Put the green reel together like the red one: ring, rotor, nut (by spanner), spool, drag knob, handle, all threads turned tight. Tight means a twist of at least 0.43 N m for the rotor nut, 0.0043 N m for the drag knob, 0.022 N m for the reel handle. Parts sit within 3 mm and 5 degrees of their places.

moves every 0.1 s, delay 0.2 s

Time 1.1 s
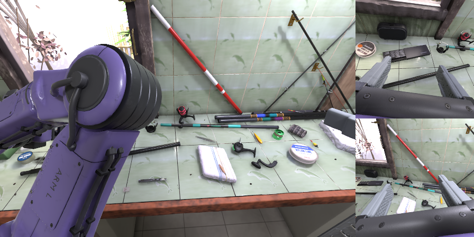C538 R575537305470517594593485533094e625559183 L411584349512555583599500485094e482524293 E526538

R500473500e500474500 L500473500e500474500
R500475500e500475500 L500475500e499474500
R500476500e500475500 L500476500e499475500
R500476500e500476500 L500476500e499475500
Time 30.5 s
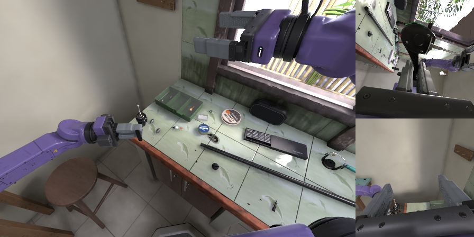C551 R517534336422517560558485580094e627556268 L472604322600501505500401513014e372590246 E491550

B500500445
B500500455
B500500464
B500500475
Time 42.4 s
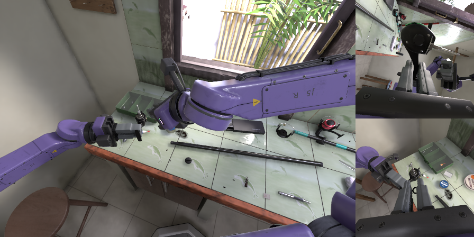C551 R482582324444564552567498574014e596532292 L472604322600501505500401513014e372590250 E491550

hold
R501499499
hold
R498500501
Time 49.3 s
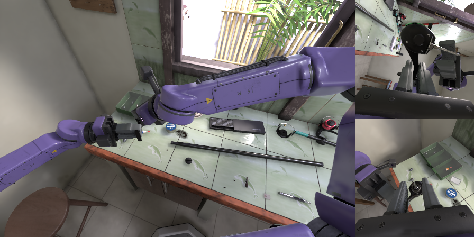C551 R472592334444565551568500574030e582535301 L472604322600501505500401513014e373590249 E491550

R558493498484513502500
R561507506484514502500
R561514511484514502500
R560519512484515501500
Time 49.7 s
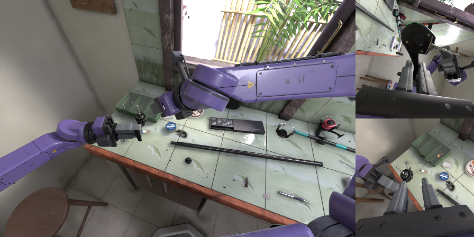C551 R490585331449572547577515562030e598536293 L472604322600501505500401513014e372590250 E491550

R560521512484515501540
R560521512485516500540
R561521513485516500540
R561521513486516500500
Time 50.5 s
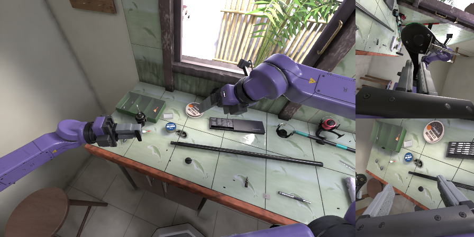C551 R533598340462586535592533520088e623555275 L472604322600501505500401513014e372590249 E491550

R561521512488517498500
R561520512488518498500
R561520513488518497500
R561520513488519497500
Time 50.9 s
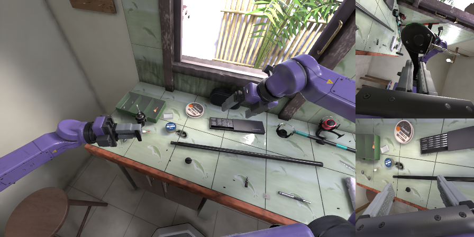C551 R555606344469591528594534495088e628564268 L472604322600501505500401513014e372590249 E491550

R561521513489519497500
R561521512489519497500
R561521512490518496500
R561520512490518496500
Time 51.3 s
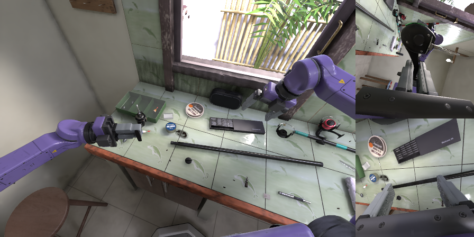C551 R577613348477595521590529469088e630568264 L472604322600501505500401513014e372590249 E491550

R561520513491519495500
R562520513491519495500
R562520512491519494500
R561521512492519494500
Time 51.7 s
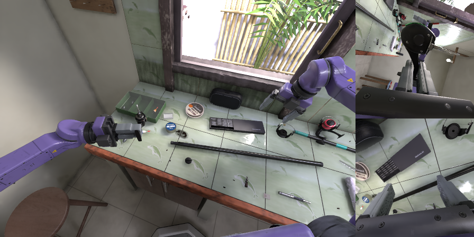C551 R598620353484598514581521446088e630569264 L472604322600501505500401513014e372590249 E491550

R558525512492520494500
R552532511493519494500
R545538508494518493500
R531541505495516494500
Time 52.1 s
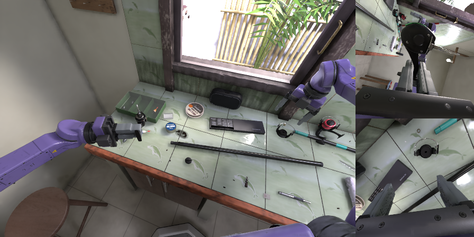C551 R619628357492600506567509426088e628566270 L472604322600501505500401513014e372590249 E491550

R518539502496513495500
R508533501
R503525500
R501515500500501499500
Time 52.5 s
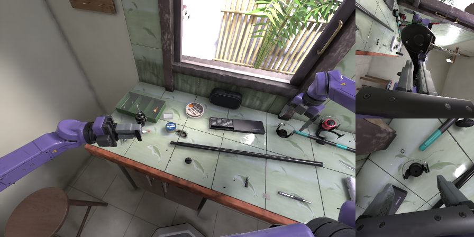C551 R630642359499600500552500415088e624565277 L472604322600501505500401513014e372590249 E491550

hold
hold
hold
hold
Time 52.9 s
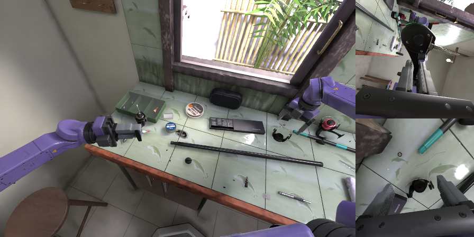C551 R630648359500600499551499414088e623567280 L472604322600501505500401513014e372590249 E491550

R493500493501493500500
R485500486501486500500
R479500481501481500500
R478500480500480500500
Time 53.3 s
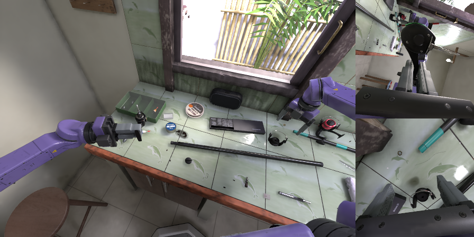C551 R629648358500600500555500416088e624567279 L472604322600501505500401513014e372590249 E491550

R479501482500482500500
R482501485500484500500
R489501490500490500500
hold
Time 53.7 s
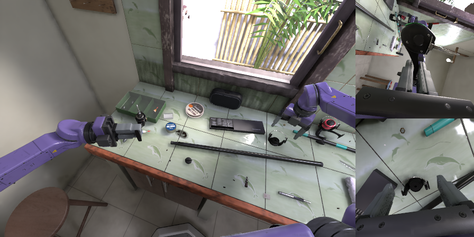C551 R621648351501600501573500432088e628569271 L472604322600501505500401513014e372590250 E491550

hold
hold
R497502498499499500500
R494504496499498500500
R491506494499497501500
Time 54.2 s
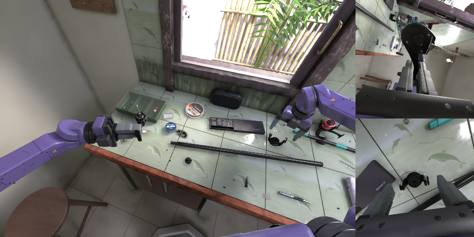C551 R619648349500600501577500437088e629570269 L472604322600501505500401513014e372590249 E491550

R492506494500497501500
R495504495
hold
R499500499
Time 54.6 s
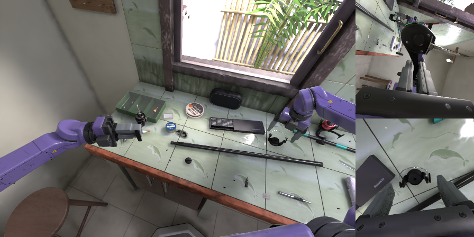C551 R617650348500600500579500439088e629570268 L472604322600501505500401513014e372590249 E491550

hold
hold
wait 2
R500507500
R500514500500499499500
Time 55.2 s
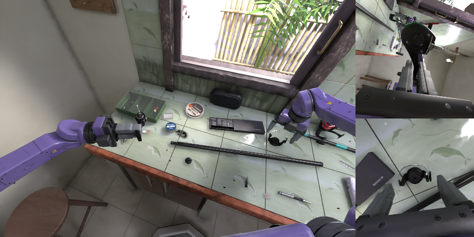C551 R616650347500600500580500440088e629570268 L472604322600501505500401513014e372590249 E491550

R501517500
R500514500
R500509499
hold
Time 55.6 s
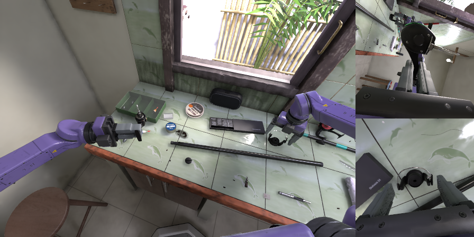C551 R616655347500600500580500440088e628570269 L472604322600501505500401513014e372590249 E491550

hold
R500500500500500500460
R500500500500500500460
R500500500500500500460
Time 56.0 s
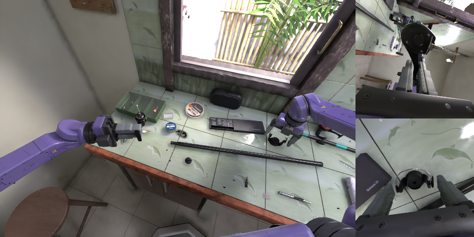C551 R616656347500600500580500440086e628570270 L472604322600501505500401513014e372590249 E491550

R500500500500500500490
R500500500500500500490
R500500500500500500490
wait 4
R500483500500498500500
R500465500500494500500
R499447500500483500500
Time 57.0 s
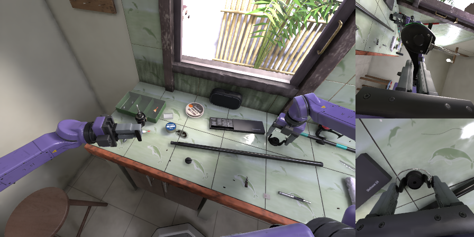C551 R616656347501600500580499440071e628570270 L472604322600501505500401513014e372590249 E491550

R498440499499471500500
R492436499499462500500
R484438500499459500500
R471445498500459500500
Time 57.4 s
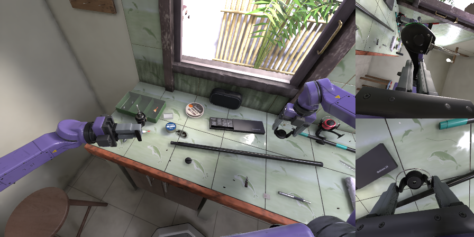C551 R616638347500600500592500462071e630570266 L472604322600501505500401513014e372590250 E491550

R458453497500459500500
R447463496500459500500
R442471496499459500500
R439477496499460500500
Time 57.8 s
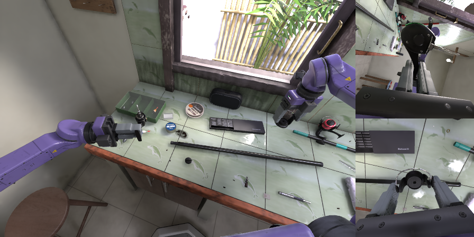C551 R604618347501600501599499513071e629567266 L472604322600501505500401513014e372590250 E491550

R438478496500460501500
R437479496500460501500e484477522
R437479495500459501500
R437480495500459501500
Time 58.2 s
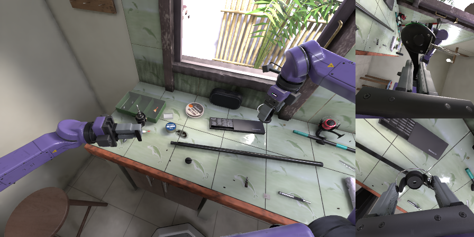C551 R582610345501600500580499560071e626558272 L472604322600501505500401513014e372590249 E491550

R437479496500459501500
R437479496500460501500
R437479496500460500500
R437479495500460500500
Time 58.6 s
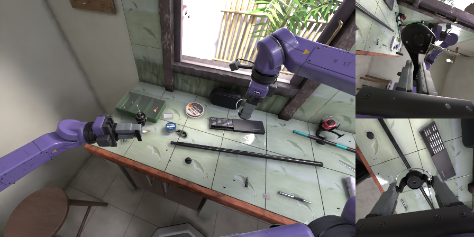C551 R560602344501600500540499592071e618549281 L472604322600501505500401513014e372590249 E491550

R437479496500459501500
R437479496500459501500
R437479496500459501500
R437479495500460501500
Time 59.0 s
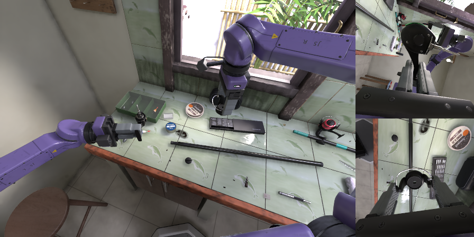C551 R537594342501600501490500600071e605540290 L472604322600501505500401513014e372590249 E491550

R437479496500460501500
R437479496500460501500
R436479496500459500500
R436479496500459500500
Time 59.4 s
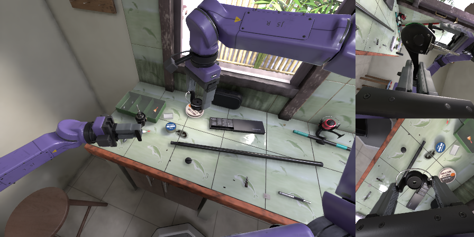C551 R514587341501600501443500582071e589533297 L472604322600501505500401513014e372590249 E491550

R436479496500459500500
R437480496500460501500
R439482496500461501500
R445487496500466501500
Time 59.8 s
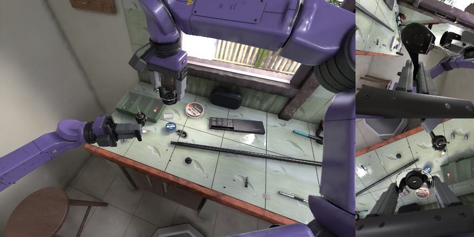C551 R492579339501600500410501543071e568529300 L472604322600501505500401513014e372590249 E491550

R454494497500472501500
R469504498501483501500
R483511499
R494511500
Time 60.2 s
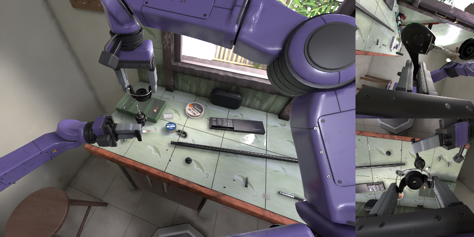C551 R473575338501600500400501503071e548530300 L472604322600501505500401513014e373590250 E491550

hold
R500501500
hold
hold
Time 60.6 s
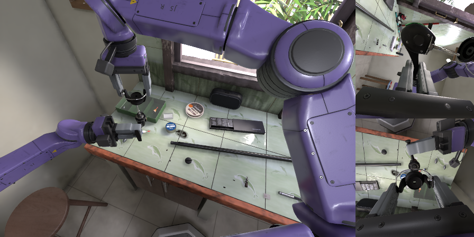C551 R470578338500600501400500500071e545532300 L472604322600501505500401513014e372590249 E491550

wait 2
R500500498
R500501496499500500500
R499501495
R500501494499501499500
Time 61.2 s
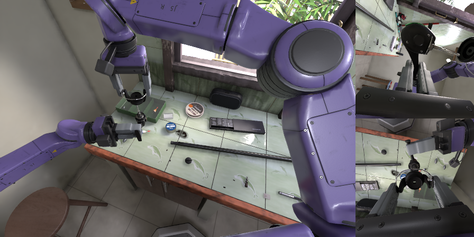C551 R470578338500600501400500500071e545532300 L472604322600501505500401513014e372590249 E491550

R500502494
R500502495
R500503496499501500500
R500504498
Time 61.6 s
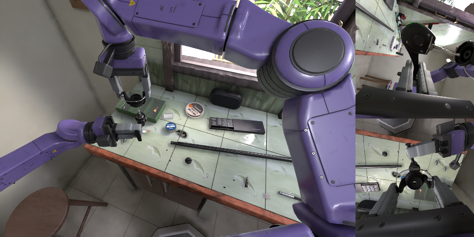C551 R469579336501600500400501501071e545531300 L472604322600501505500401513014e372590249 E491550

R500506499
R500506500
R500506500
R500506500
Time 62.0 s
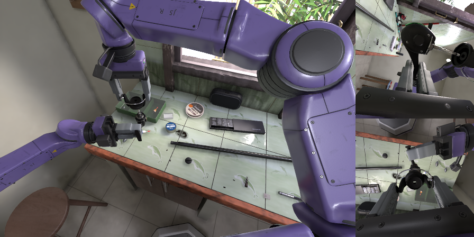C551 R469580335501600499400501501071e545532301 L472604322600501505500401513014e372590249 E491550

R501506499
R501506500
R500506500
R500506500
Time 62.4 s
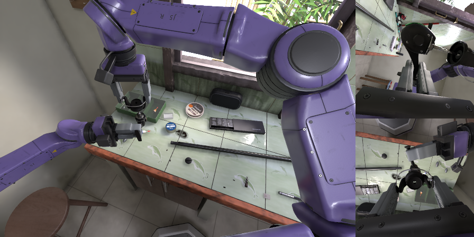C551 R469583335501600499400501501071e545533302 L472604322600501505500401513014e372590249 E491550

R500506500
R501506500
R501506500
R500507500
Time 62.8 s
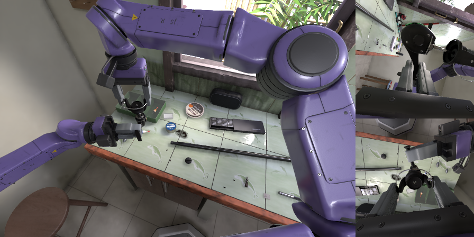C551 R469585335501600499400501502071e546534302 L472604322600501505500401513014e372590249 E491550

R500506500
R500506500
R500506500
R500506499
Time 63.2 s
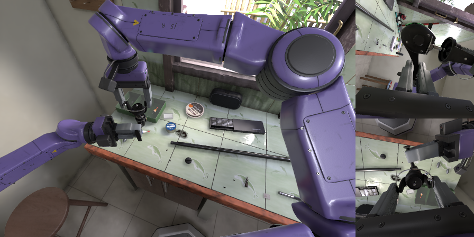C551 R469588335501600499400501501071e546535303 L472604322600501505500401513014e372590249 E491550

R501506499
R501506499
R500507500
R500507500
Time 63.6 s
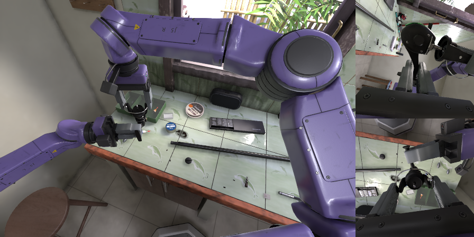C551 R469590335501600499400501502071e547536304 L472604322600501505500401513014e372590249 E491550

R500499500 L500499500
hold
hold
L500500499500500500500
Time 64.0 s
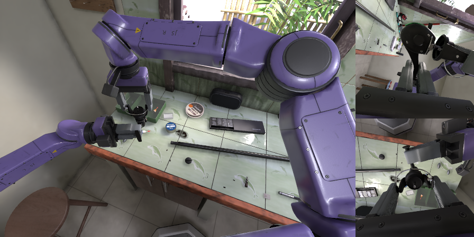C551 R469591335501600499400501501071e547536304 L472604322600501505500401514014e372590249 E491550

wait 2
R500500498
R500500497
R500500498
R500500501
